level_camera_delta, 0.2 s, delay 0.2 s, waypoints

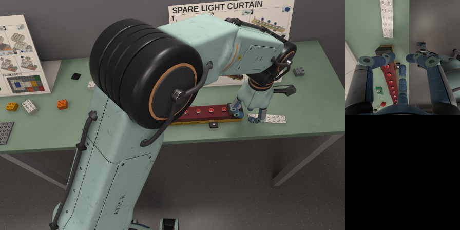R 190 615 374, 0 100 -1, -52 -1 -85, 25, tips 0 -27 145, 15 9 144, -15 9 144. Base. Camera 722, -6 85 53, 100 7 0

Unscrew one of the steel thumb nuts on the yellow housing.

R486513554501485500505t500501502i507504503m493504503 B500499500
